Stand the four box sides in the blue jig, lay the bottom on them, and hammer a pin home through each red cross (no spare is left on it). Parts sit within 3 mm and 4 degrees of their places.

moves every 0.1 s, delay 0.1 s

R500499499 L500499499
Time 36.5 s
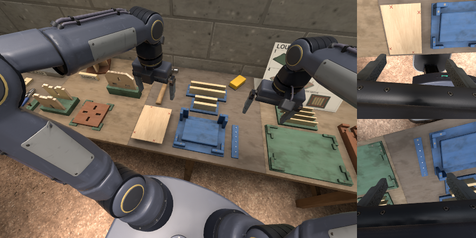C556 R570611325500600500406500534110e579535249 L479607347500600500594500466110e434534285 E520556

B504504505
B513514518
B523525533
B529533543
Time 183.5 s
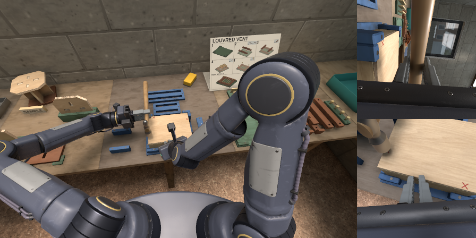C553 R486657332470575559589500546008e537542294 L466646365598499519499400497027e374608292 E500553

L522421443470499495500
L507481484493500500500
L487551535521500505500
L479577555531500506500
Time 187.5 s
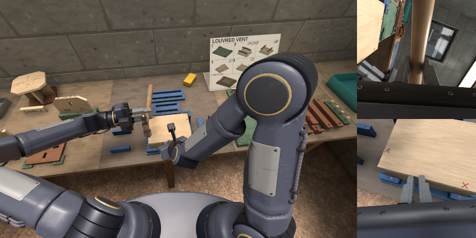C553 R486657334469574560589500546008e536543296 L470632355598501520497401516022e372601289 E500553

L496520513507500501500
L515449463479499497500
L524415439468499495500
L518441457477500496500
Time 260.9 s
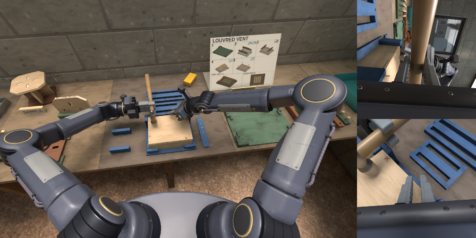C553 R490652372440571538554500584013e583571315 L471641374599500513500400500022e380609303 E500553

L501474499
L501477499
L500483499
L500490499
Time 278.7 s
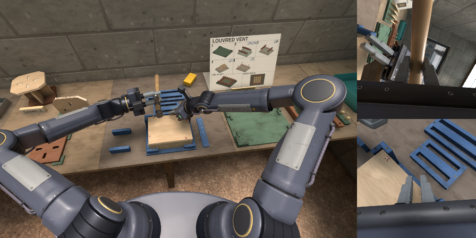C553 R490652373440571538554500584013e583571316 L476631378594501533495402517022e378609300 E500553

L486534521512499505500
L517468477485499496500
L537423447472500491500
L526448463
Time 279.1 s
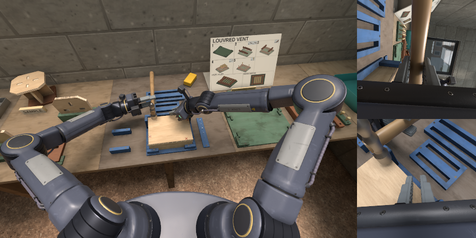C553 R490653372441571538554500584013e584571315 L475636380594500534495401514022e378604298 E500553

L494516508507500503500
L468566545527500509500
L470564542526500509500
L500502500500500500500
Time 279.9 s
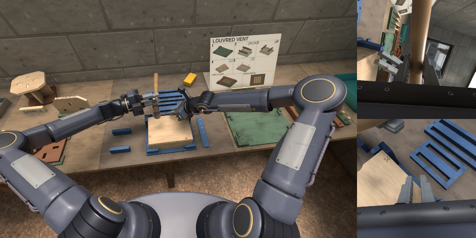C553 R490652373440571538554500584013e583571316 L479626374594501534492403525022e377602298 E500553

L463578553531501511500
L485534522513500505500
L516468477486499496500
L536423446472499490500
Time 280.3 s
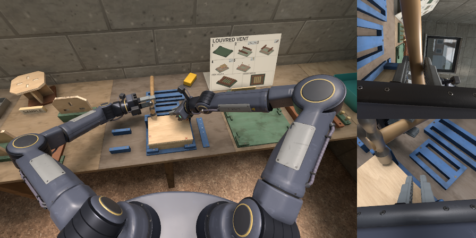C553 R490653372441571538554500584013e584571315 L471644386594500534499400503023e379612300 E500553

L525449463481499493500
L494516509507500503500
L468567547527500510500
L470565543525501509500
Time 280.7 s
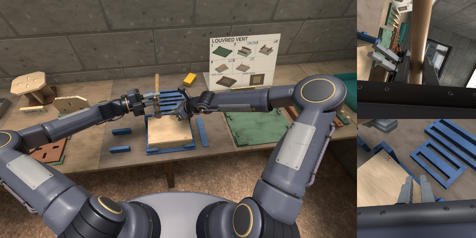C553 R490652373440571538554500584013e583571316 L475635380594501534496401512022e378612302 E500553

L499502500500500500500
L527445461478499494500
L536427449473499491500
L510481485493499498500
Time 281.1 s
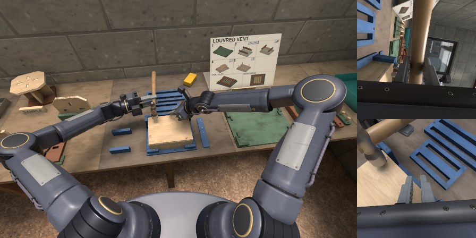C553 R490653372440571538554500584013e584571315 L477631377594501533494402519022e377602297 E500553

L479544530519500507500
L462578554531500511500
L484537524514500505500
L515471478487499496500
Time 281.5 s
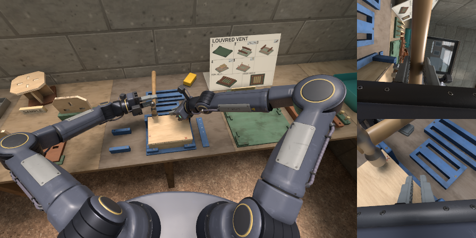C553 R490653372441571538554500584013e584571315 L470646388594500534500400498026e381617303 E500553

L535427449473499491500
L526447462480500493500
L496511506505500502500
L470563544526500509500
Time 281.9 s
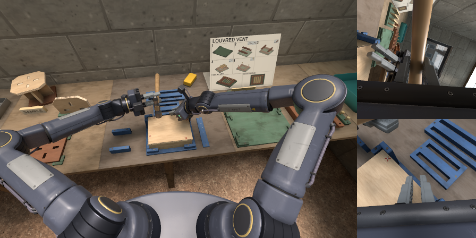C553 R490652373440571538554500584013e583571316 L479627375594501534492403524022e377604299 E500553

L467569546528501510500
L496510506503500502500
L525451465480499495500
L538423446471499491500
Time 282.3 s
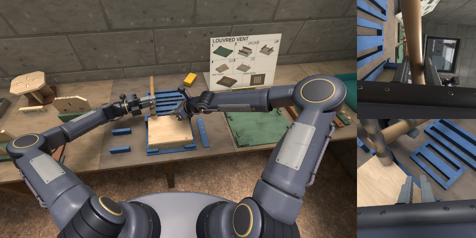C553 R490653372441571538554500584013e584571315 L473641384594501533498400507023e379609300 E500553

L514471478489499497500
L483535523515500505500
L463577553531500510500
L478550533519500507500e510545517
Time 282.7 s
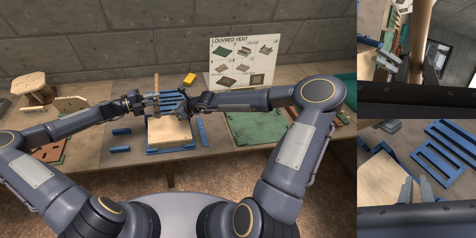C553 R490653373440571538554500584013e583571316 L474638382594500534498400508022e379615303 E500553

L510480486491499498500
L532433454476499492500
L532435455476500491500
L503496496499500500500
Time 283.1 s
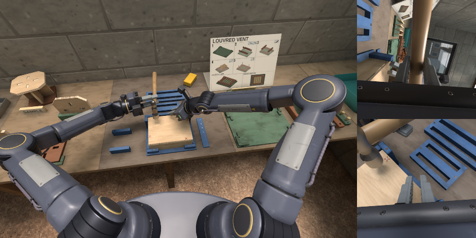C553 R490653372440571538554500584013e583571316 L478630376594501534493402521022e377602297 E500553

L474554537522500508500
L464575550530500510500
L490522513508500503500
L520460471483499495500
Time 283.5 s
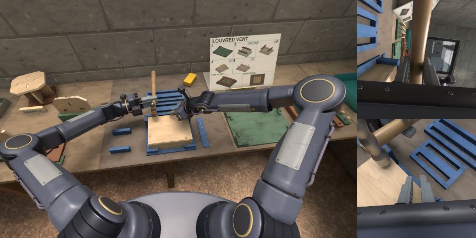C553 R490653372441571538554500584013e584571315 L470647388594499534500400498027e380617303 E500553

L537422446471499490500
L530437455475499492500
L515470478487500496500
L503493496
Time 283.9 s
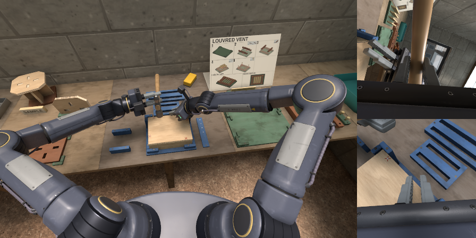C553 R490653373440571538554500584013e583571316 L481623371594502535490405531022e377598296 E500553

hold
hold
hold
hold
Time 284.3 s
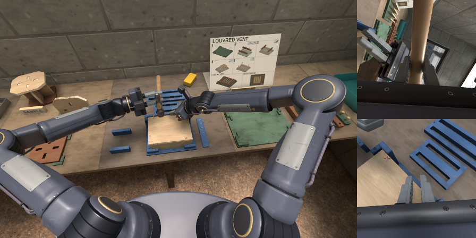C553 R490653372440571538554500584013e583571316 L482623371594501534490406531022e377598295 E500553

L500499500
hold
hold
R501498498500500500531 L501499498
R505493496 L500503496502500500500
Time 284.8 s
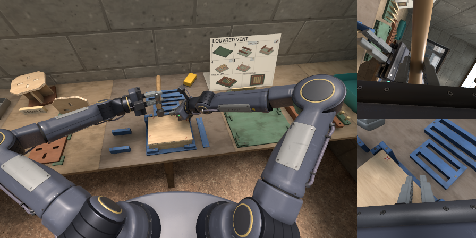C553 R490653372440571538554500584013e584571316 L482623371594501534490406531022e377598295 E500553

R509487492 L498509494505500501500
R516477485 L495518490509500503500
R521468477 L493526486512500505500
R520469465498504498500 L493530484513499505500
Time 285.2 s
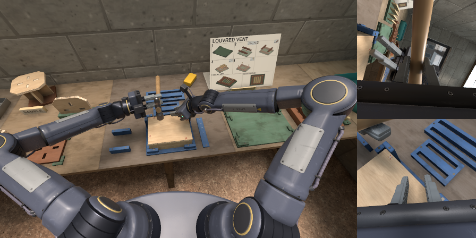C553 R495646368441571538554500584043e591567307 L480629369594501534493403522022e374606292 E500553

R515476456496507495500 L493529485512499505500
R510482451495509493500 L494522488509500504500
R508485448494510493500 L496514491506500502500
R504486449493511493500 L499506496503500501500
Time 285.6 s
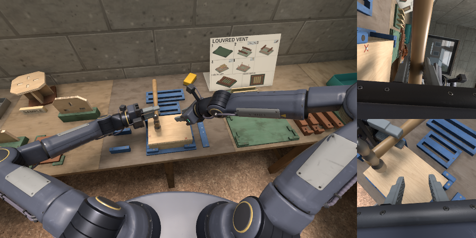C553 R501636350450577540563500578044e586548289 L477640364594501535499400505022e371615288 E500553

R497485454493511492500
R482485469495509494500
R466486485497506496500 L501498499
R458489505
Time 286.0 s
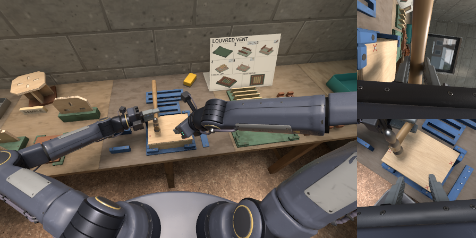C553 R497630335463584540573500568044e578541283 L477641363594501535500400503022e371616289 E500553

R457492515
R468495515
R478496509500500500500
R491497504
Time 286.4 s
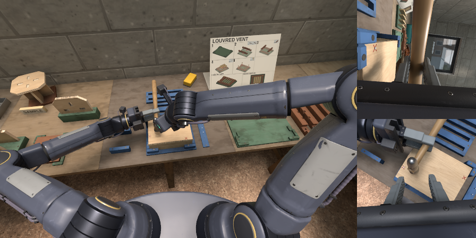C553 R481627340465585539574500567044e569545295 L477641363594501535500400504022e371615288 E500553

hold
hold
hold
hold
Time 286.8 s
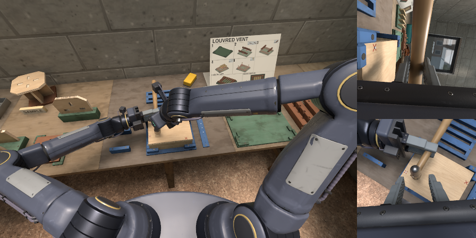C553 R479627341465585539574500567044e568545296 L477641363594501535500400504022e371615288 E500553

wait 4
R498505502 L501501499
R495512505 L501504500500500499500
R492519508 L501506501
R491521509 L501506500500500499500
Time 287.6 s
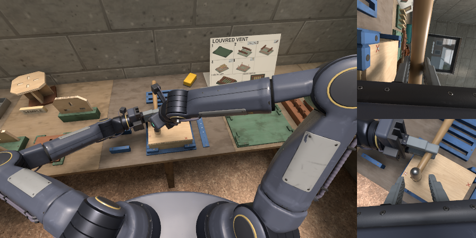C553 R477632343465585539574500568044e565547300 L477643364594500535499400503022e372618289 E500553

R491519508500500501500 L501503499
R493515506
R497508503
hold
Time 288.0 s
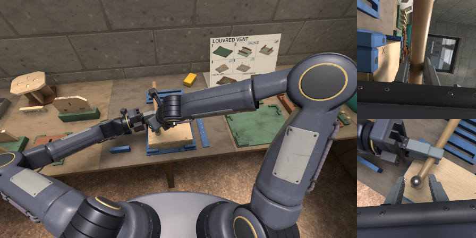C553 R474639346464585539574500568044e561550305 L477644364594500535499400503022e372619289 E500553

hold
R501499499501500500460
R501499499500500500460
R501499499500500500460
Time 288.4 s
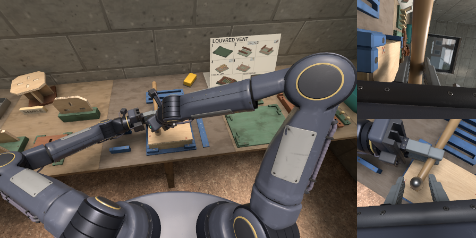C553 R474638346464585539574500568037e561550305 L477644364594500535499400503022e372619289 E500553

R501499499500500500463
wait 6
L501499499500500500514
hold
hold
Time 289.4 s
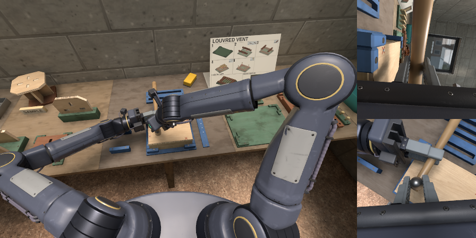C553 R474638346464585539574500568022e561550305 L477644364594500535499400503022e372619289 E500553

hold
hold
hold
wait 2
L501499502500501500500
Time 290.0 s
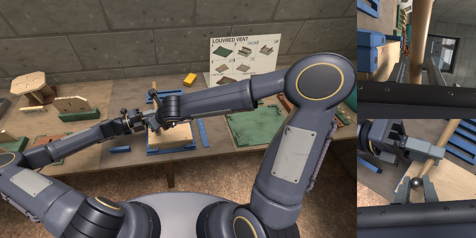C553 R474639346464585539574500568022e561550305 L477644364594500535498400503036e372619289 E500553

L500499508501503500500
L499499516501506501500
L499499523501509501500
L499498527501510501500
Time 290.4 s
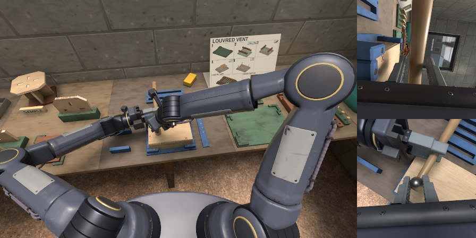C553 R474638346464585539574500568022e561550305 L476644369596500529499400502036e375616296 E500553

L499498528502510500500
L499498524502509501500
L500499519501507501500
L500499512501504500500
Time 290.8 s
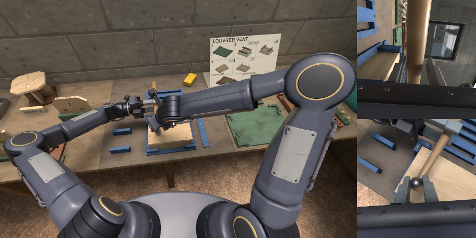C553 R474638346464585539574500568022e561550305 L476644380599500516500400500036e384614307 E500553

L501499505500502500500
hold
hold
L500499499500500500463
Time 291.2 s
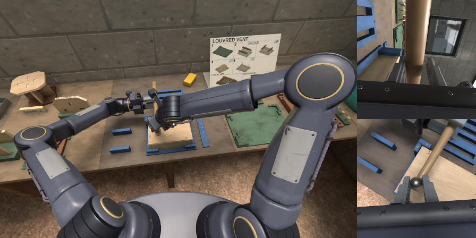C553 R474638346464585539574500568022e561550305 L476644382599500513500400500036e385614309 E500553

hold
hold
hold
R501499499
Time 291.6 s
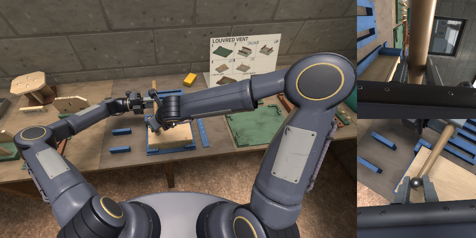C553 R474639346464585539574500568022e561550305 L475644382599500513500400500028e385614309 E500553

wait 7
R501499499500500500518
hold
hold
hold
hold
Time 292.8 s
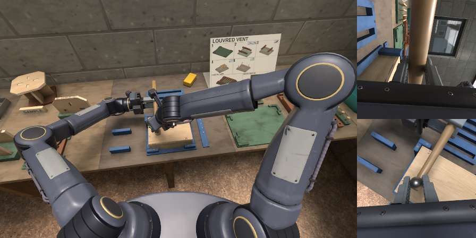C553 R474638346464585539574500568036e561550305 L475644382599500513500400500027e385614309 E500553

hold
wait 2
R502496497
R505490494
R513482491500500500470 L501497499
